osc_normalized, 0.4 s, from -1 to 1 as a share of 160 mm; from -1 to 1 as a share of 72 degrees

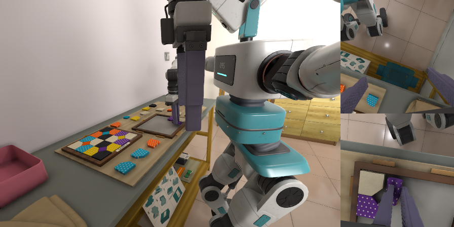R 314 -210 840, -5 -7 -100, 48 87 -9, 15. L 322 300 1081, 0 0 -100, 0 100 0, 128. Base. Camera 361 590 1180, -2 -94 -34, -100 3 -4

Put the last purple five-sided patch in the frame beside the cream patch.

[0.000, 0.002, 0.000, 0.000, 0.000, 0.000, 0.21, 0.000, 0.000, 0.000, 0.000, 0.000, 0.000, -1.00, 0.000, 0.000, 0.000]
